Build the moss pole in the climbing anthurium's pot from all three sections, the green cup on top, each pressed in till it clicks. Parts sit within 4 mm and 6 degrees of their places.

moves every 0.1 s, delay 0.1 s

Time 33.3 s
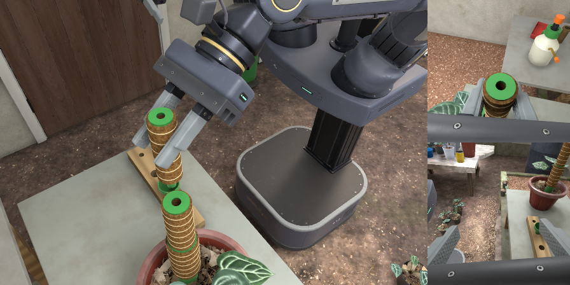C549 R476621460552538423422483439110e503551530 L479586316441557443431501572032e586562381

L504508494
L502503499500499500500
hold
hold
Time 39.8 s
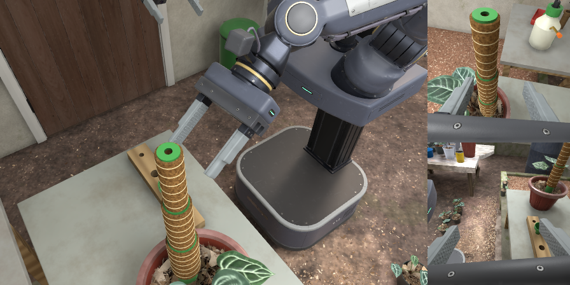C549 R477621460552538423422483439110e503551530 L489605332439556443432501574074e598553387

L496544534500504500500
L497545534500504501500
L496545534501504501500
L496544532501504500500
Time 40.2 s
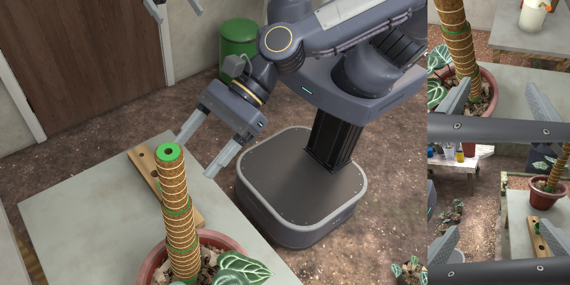C549 R476621460552538423422483439110e503551530 L488621344437556446436501577074e594554387

L496544533500504500500e482521481
L496543533500504501500
L496543532500504501500
L496545533500504500500
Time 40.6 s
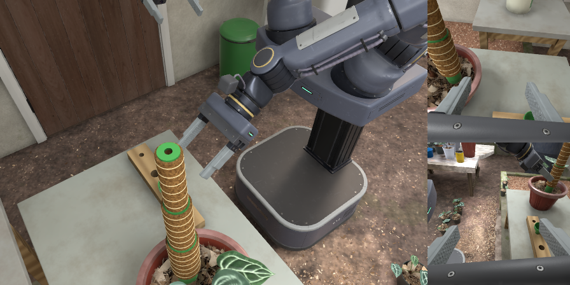C549 R476621460552538423422483439110e503551530 L486641359433556451441500581074e587561380

L496544532500504500500
L495544533500504501500
L495544532500504501500
L494545531500504500500
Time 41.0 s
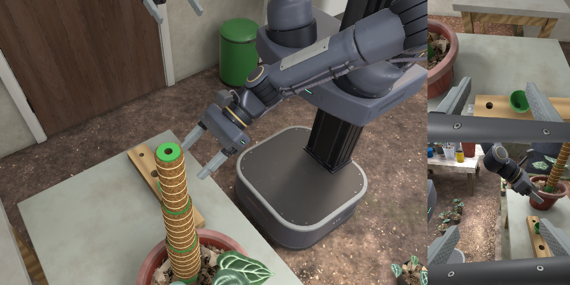C549 R476621460552538423422483439110e503551530 L484658371430555454445500584074e576574374

L492543526500503500500
L490540521500502500500
L489531513
L490520505500501500500
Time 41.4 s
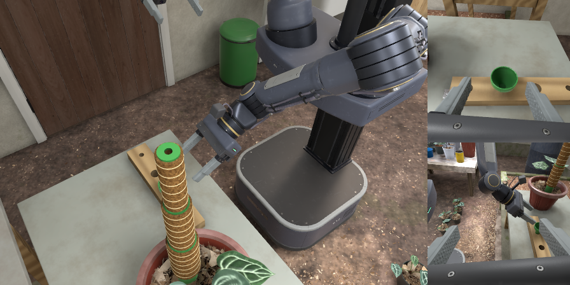C549 R476621460552538423422483439110e503551530 L480678383428555458449500586074e564590372

L494510500
hold
hold
hold
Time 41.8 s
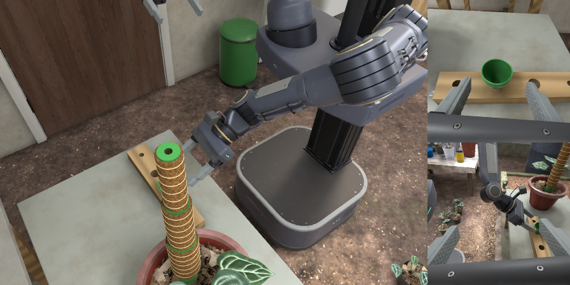C549 R476621460552538423422483439110e503551530 L477684384428555458450500587074e560596372

hold
hold
hold
L501499499
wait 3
L493505495
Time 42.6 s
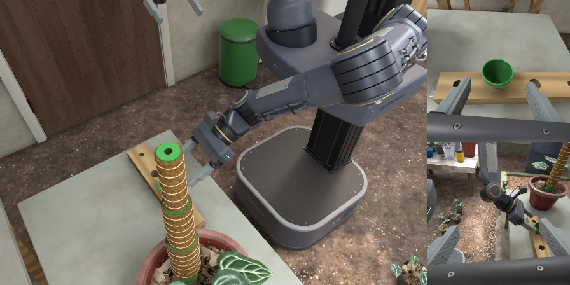C549 R476621460552538423422483439110e503551530 L477684384428555458450500587074e561596372

L484511489
L476517485
L473519484500500500491
L477517486
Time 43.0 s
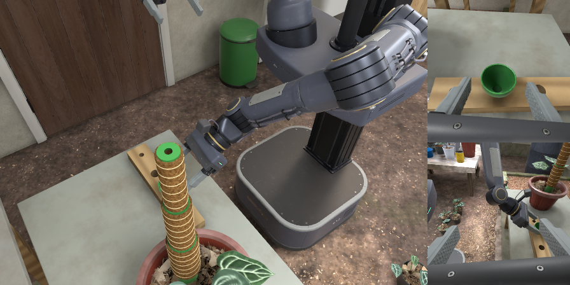C549 R476621460552538423422483439110e503551530 L471688380428555458450500587074e558600372

L484512490
L492506495
hold
hold
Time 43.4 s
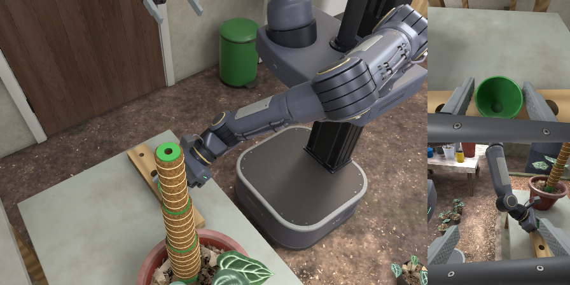C549 R476621460552538423422483439110e503551530 L464693376428555458450500587065e555606373

L501499500500500501460
L501499500500500501460
L501499500500500500460
L501499500500500500490
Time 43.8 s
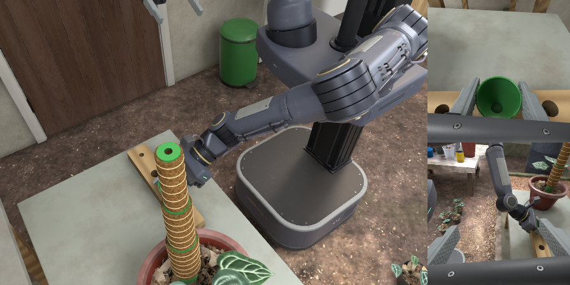C549 R476621460552538423422483439110e503551530 L463693376427555458450500587049e555606373

L501499500500500500490
L501499500500500500490
L501499500500500500490
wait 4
L501489501
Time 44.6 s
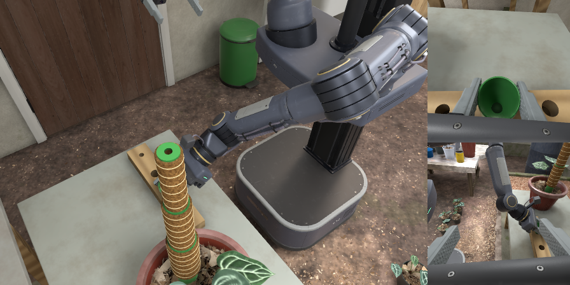C549 R476621460552538423422483439110e503551530 L463693376428555458450500587047e555606373

L501477500
L501463499e505467506
L501454497500499500500e509460507
L502445493500498500500
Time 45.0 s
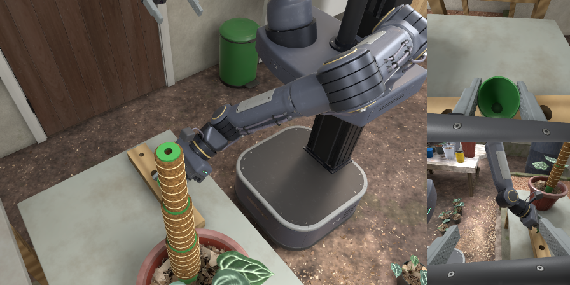C549 R476621460552538423422483439110e503551530 L464688376428555458450500587047e557599373

L504444489500498500500
L506443483500497500500
L506446480500497500500
L506446477500497500500
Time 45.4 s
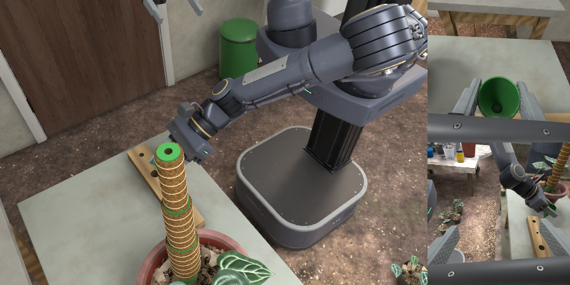C549 R476621460552538423422483439110e503551530 L465664371429555456447500585047e564581377

L507447476500497500500
L508446474500496500500
L508447474500496500500
L508446474500496500500
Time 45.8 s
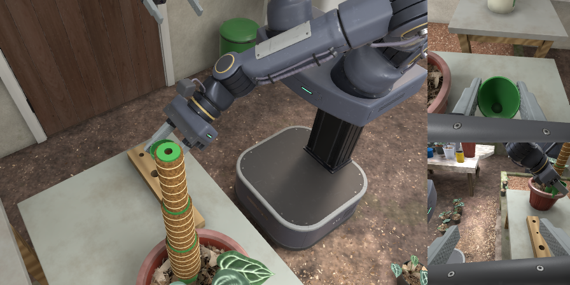C549 R476621460552538423422483439110e503551530 L467645363431555454444500583047e573567381

L508448474500496500500
L508448474499496500500
L508447475499497500500
L508447475500497500500
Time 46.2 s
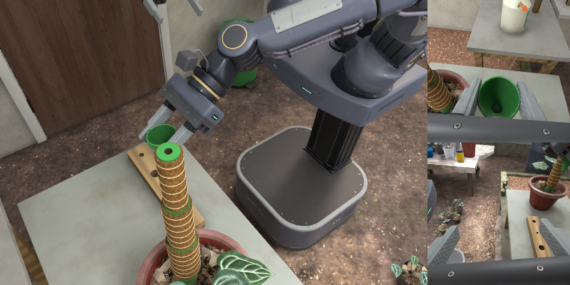C549 R476621460552538423422483439110e503551530 L470621351434555449439500579047e582559386

L508447474500496500500
L508449475500496500500
L508448475500497500500
L509447474500497500500
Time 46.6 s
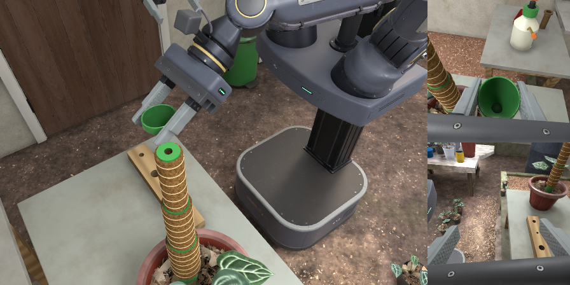C549 R476621460552538423422483439110e503551530 L473599341436555446435500576047e587556386

L508449474500497500500
L508449472499497500500
L509453470499497501500
L511464465
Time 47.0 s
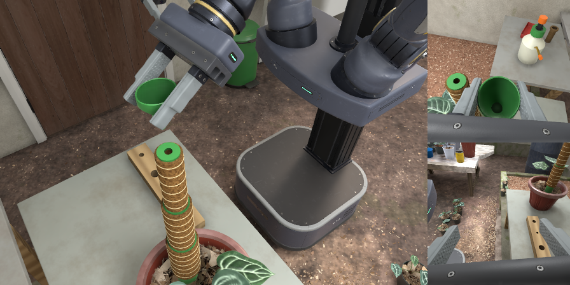C549 R476621460552538423422483439110e503551530 L476579329439556444432500574047e586557385

L511478462500498500500
L508496470
L505506483
L503507494
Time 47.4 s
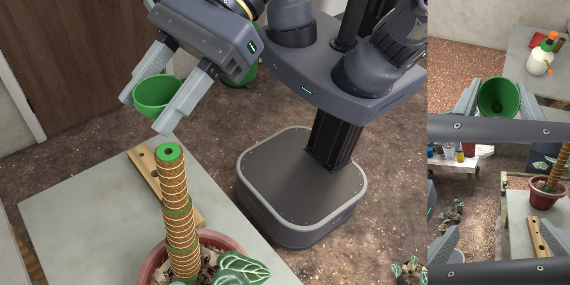C549 R476621459552538423422483439110e503551530 L479569316440556442430500572047e581562382

L503503498499500501490
L501500500500500501490
L501499501500500500490
L501499501500500500490
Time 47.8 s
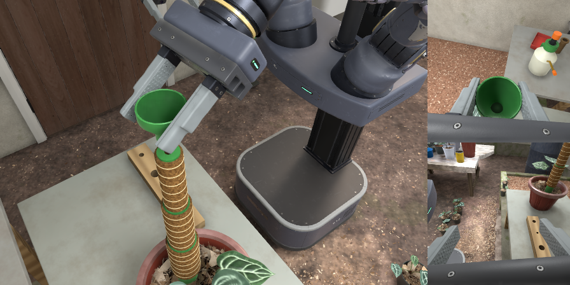C549 R476621460552538423422483439110e503551530 L480571314440555442430500572051e583562381

hold
hold
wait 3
L501499502
hold
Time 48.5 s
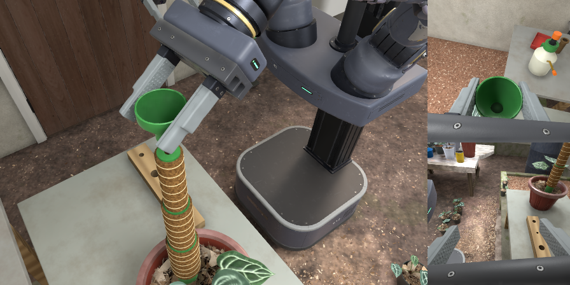C549 R476621460552538423422483439110e503551530 L480571314440555442430500572052e582562381

hold
hold
L501500500
L502502500500500499500
L502503500
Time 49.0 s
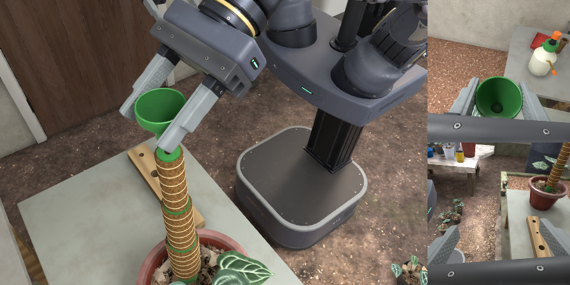C549 R476621460552538423422483439110e503551530 L480571314440555442430500572052e583562381

L502504500
L501505500
L501505500
L501505501
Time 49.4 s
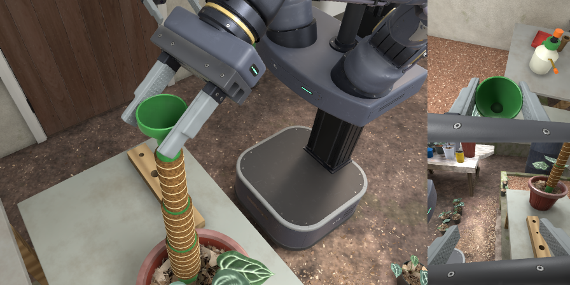C549 R476621460552538423422483439110e503551530 L480573314440555442430500572052e583562381

L502505501
L502505501
L501505501
L501506501
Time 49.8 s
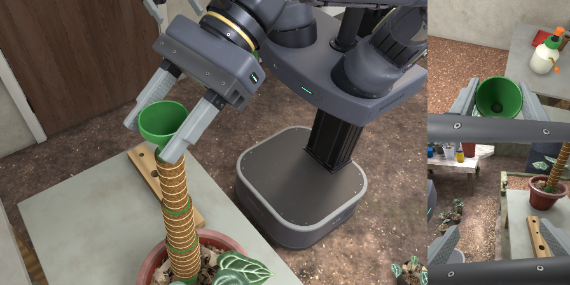C549 R476621460552538423422483439110e503551530 L480576314440555442430500572052e584562381

L501506500
L501505500
L501506501
L501508500
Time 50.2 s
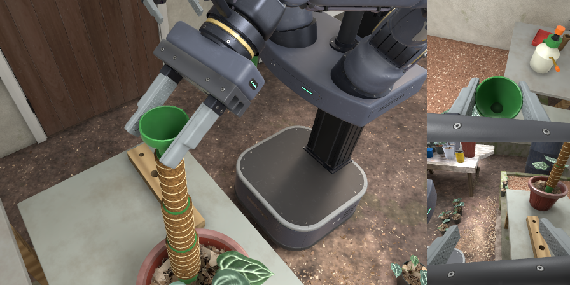C549 R476621460552538423422483439110e503551530 L480577314440555442430500572052e585562380

L501510500
L501511500
L501512500
L501500500500500500500
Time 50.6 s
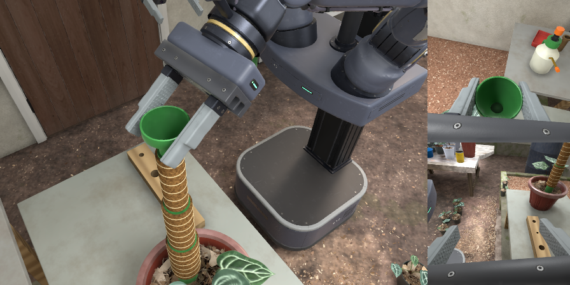C549 R476621460552538423422483439110e503551530 L480577314440554441430500572052e585562380

L501500500501500499500
hold
hold
hold
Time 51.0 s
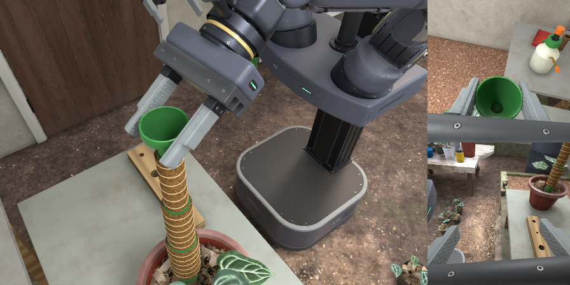C549 R476621459552538423422483439110e503551530 L480577314440555442430500572052e585562380

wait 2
L501499501
L501498501
L501497501
L502496501
L502495501
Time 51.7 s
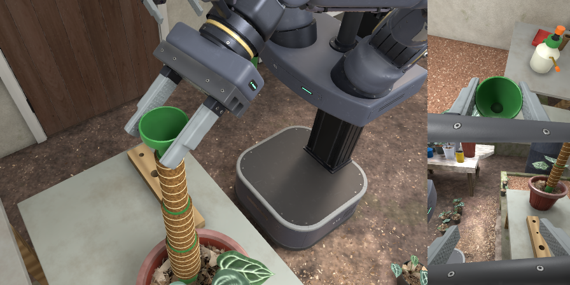C549 R476621459552538423422483439110e503551530 L480577314440555442430500572052e585562380

L501499501
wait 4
L502499501
L502499501500500500522
hold
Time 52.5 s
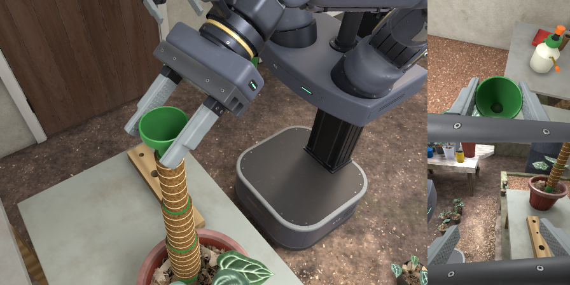C549 R476621460552538423422483439110e503551530 L480577314440555442430500572052e585562380

hold
hold
hold
hold
hold
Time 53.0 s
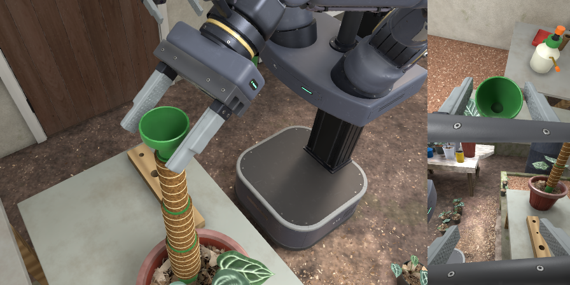C549 R476621460552538423422483439110e503551530 L480577314440555442430500572074e585562380

hold
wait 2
L509498509
L519497518
L532494529
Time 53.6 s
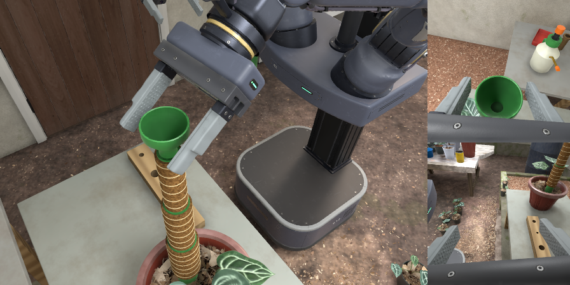C549 R476621460552538423422483439110e503551530 L480577314440555442430500572074e586561381

L538494535
L540494538
L537495536
L529496529
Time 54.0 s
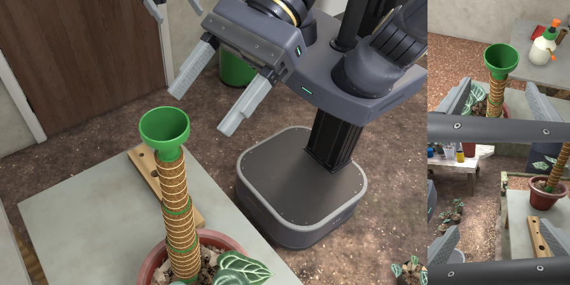C549 R477621460552538423422483439110e503551530 L495575328440555442430500572074e603551389

L521497520
L510499510
L504499504
L501499501
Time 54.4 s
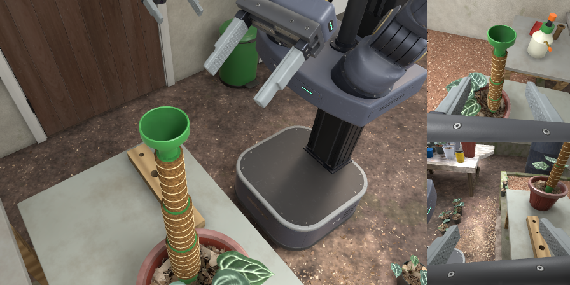C549 R476621460552538423422483439110e503551530 L503574336440555442430500572074e612546397

hold
hold
hold
hold
